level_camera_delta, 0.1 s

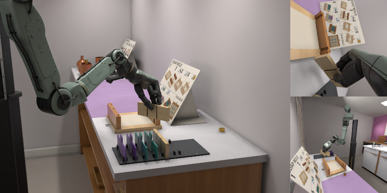R 30 417 1538, 37 86 -35, 69 0 73, 8, tips 20 42 148, 31 69 150, 9 70 149, -13 51 68. Base. Camera 559, 0 24 97, 100 1 0

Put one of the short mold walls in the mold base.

R475491557501475501492t502521492i498488496m499489495r500500500 B500500500
